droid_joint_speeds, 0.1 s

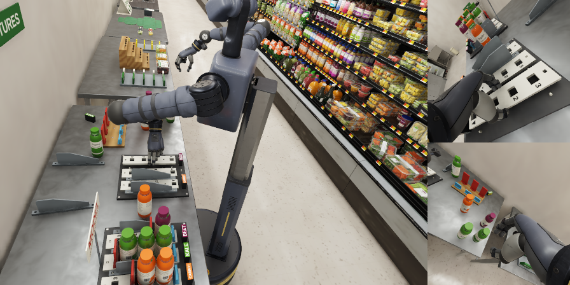R joints 44 116 -58 123 114 -35 -22, 369 -433 320, 0 0 -100, 91 42 0, 32, tips 15 23 124, 24 70 126, 6 70 125, -10 40 66, -22 39 59. L joints 68 8 -117 94 82 -95 -150, 326 83 41, 2 1 -100, 45 -89 0, 50, tips 15 -14 124, 23 -79 125, 6 -79 125, -10 -43 56, -22 -42 51. Torso joints 873. Base. Camera -98 1010 921, 12 -80 -59, -95 -25 16

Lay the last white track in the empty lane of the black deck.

[0.00, 0.00, 0.00, 0.00, 0.00, 0.00, 0.01, 0.67, 0.000, 0.000, 0.000, 0.000, 0.000, 0.000, 0.000, 0.000, 0.000, 0.000, 0.000, 0.000, 0.000, 0.000, 0.000, -0.06, -0.01, -0.04, -0.09, -0.06, 0.05, -0.05, 0.63, 0.000, 0.000, 0.000, 0.000, 0.000, 0.000, 0.000, 0.000, 0.000, 0.000, 0.000, 0.000, 0.000, 0.000, 0.000, 0.000, 0.000, 0.000, 0.00]
